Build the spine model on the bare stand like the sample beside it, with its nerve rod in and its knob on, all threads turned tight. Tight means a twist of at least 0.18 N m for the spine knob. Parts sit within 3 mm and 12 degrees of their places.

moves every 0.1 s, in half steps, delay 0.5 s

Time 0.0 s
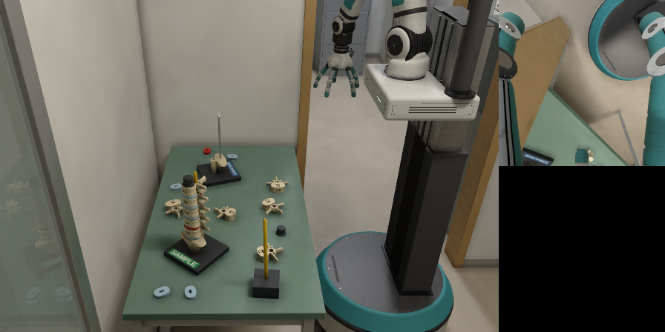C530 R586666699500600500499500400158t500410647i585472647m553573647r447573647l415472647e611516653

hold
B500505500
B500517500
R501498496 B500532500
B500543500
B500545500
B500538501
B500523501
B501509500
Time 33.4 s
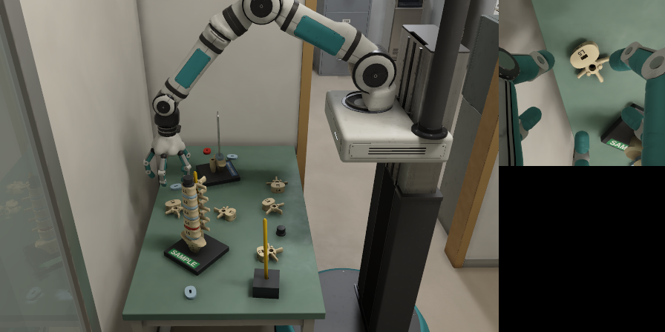C530 R430691572495600500544502410092t500445647i552483647m532544647r468544647l448483646e505555568

R501498502
hold
R501498502
R501498504
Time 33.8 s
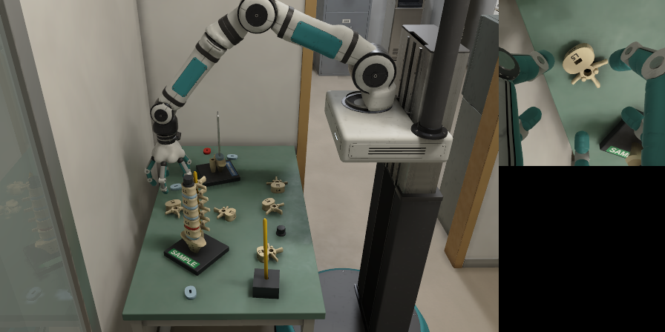C530 R431697572500600499542499409092t500445647i552483647m532544647r468544647l448483646e501561568

hold
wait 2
R503516503
R503534503502502499500
R503550503
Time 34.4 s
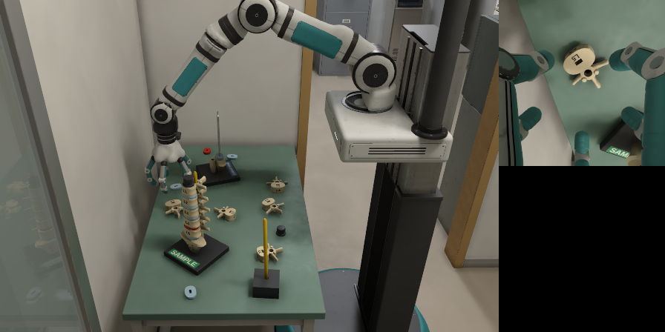C530 R430697572500600499542500409092t500445647i552483647m532544647r468544647l448483646e502561568

R501558502
R503562503
R501556502
R501546502
R501538502500502502500
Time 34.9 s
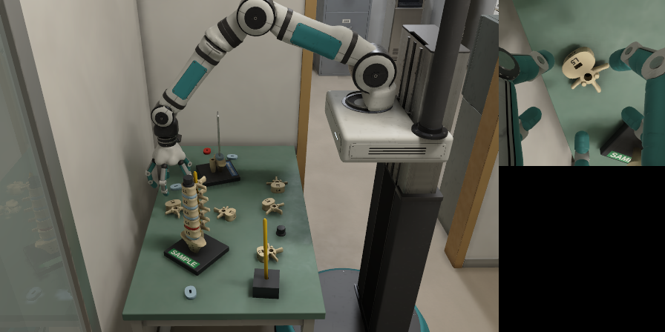C530 R431701572500600500542500409092t500445647i552483647m532544647r468544647l448483646e500564568

R504528501
R502518500
R502512500
R502508500
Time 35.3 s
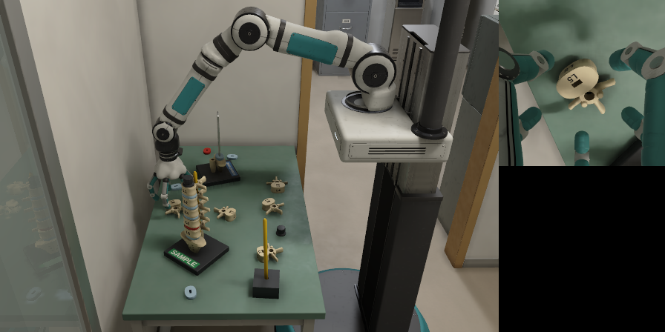C530 R431714573501600500541500409092t500445647i552483647m532544647r468544647l448483646e497574569

hold
hold
hold
hold
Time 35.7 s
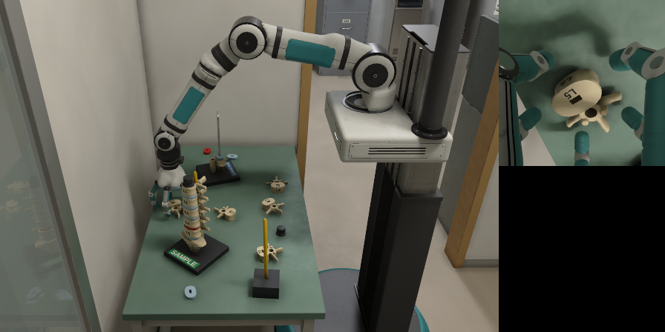C530 R431721573500600500541500409092t500445647i552483647m532544647r468544647l448483646e495579569

Ri489504500l511504500
Ri490503502l510503502
Ri490503501l510503501
Ri490503501l510503501
Ri488504499l512504499
Ri488504499l512504499
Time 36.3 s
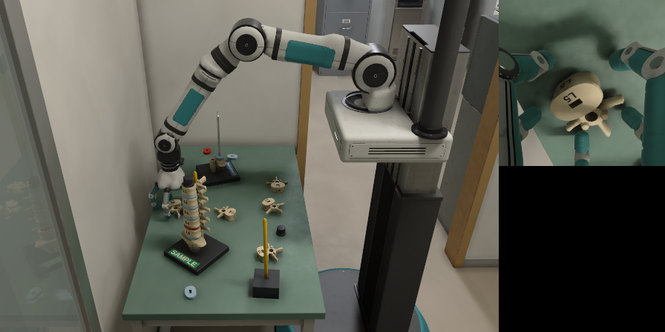C530 R431722573500600500541500409092t500445647i552483647m532544647r468544647l448483646e495580569

hold
Ri494502499l506502499
Ri491502498l509503498
Ri487503496l512503497
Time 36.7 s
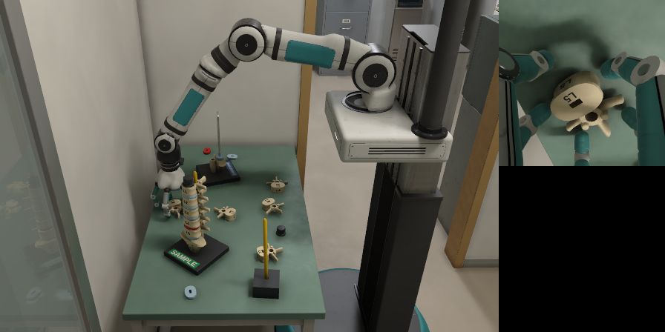C530 R431722573500600500541500409092t500445647i541487648m532544647r468544647l459486648e495580569

Ri484503495l514503496
Ri483502494l516502495
Ri482500494l518501494
Ri482499493l518499493
R502500500
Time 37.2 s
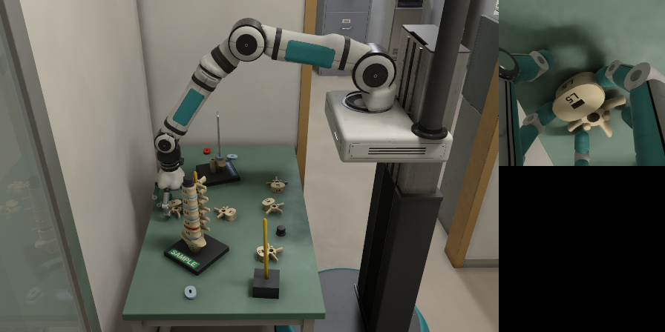C530 R431722573500600500541500409092t500445647i533490648m532544647r468544647l467490648e495580569

hold
hold
R502482500
R502464500
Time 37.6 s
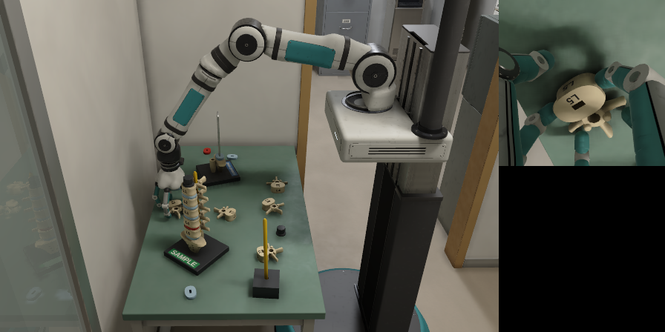C530 R431722573500600500541500409092t500445647i532491648m532544647r468544647l468491648e495580569

R497448503501502504500
R494440507500506508500
R487436511500514516500
R481432518499522527500
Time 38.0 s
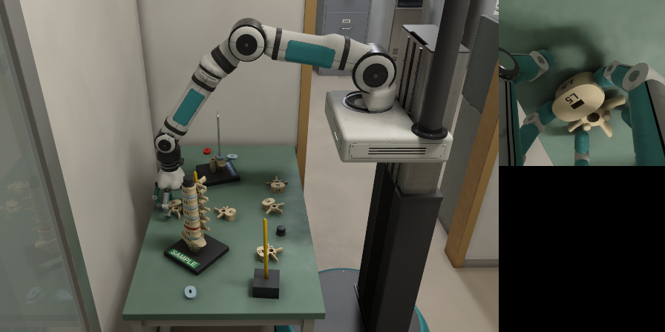C530 R431723573500600500541500409092t500445647i532490648m532544647r468544647l468490648e495580569

R479422526498528532500
R479410532497532536500
R482398539494536538500
R484392547493538535500
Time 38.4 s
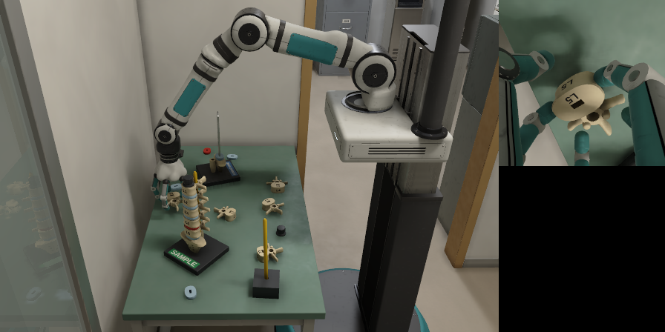C530 R430713573497600501539502408092t500445647i532489648m532544647r468544647l468489648e497572569

R490390553492538531500
R498390555491536527500
R506390557488536522500
R513392561487538517500
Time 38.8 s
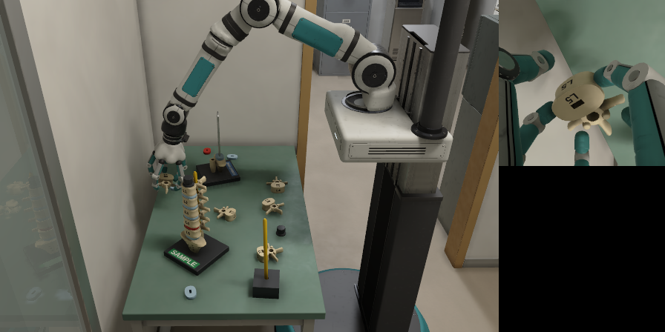C530 R424696578474597503518507402092t500445647i532489648m532544647r468544647l468489648e504556571

R523396564485538511500
R531398564484538506500
R542400562481540501500
R554406563481544495500
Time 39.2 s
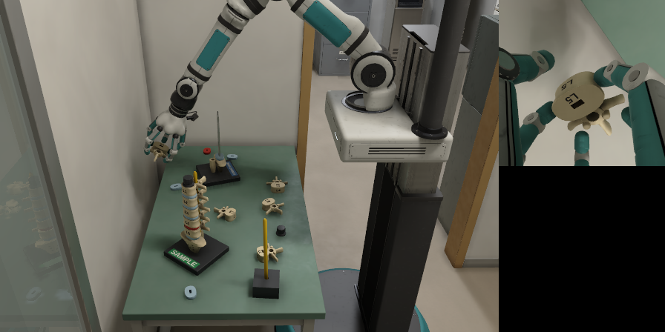C530 R421672589453588508488502401092t500445647i532489648m532544647r468544647l468489648e517539574

R567418563478546488500
R577432563476548481500
R584454559474546473500
R587476555475544469500
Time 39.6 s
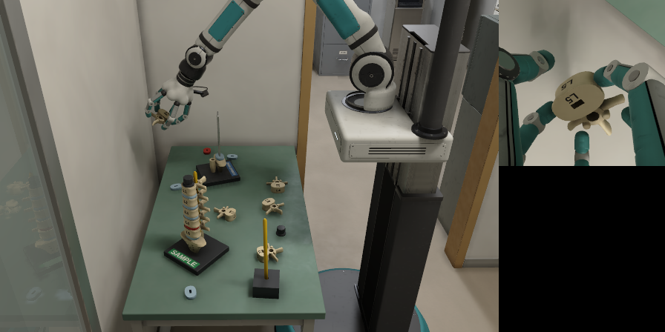C530 R426649603447584513461489409092t500445647i532489648m532544647r468544647l468489648e531527576

R579496545479538468500
R569508536481532468500
R558516529485526471500
R550522523488520474500
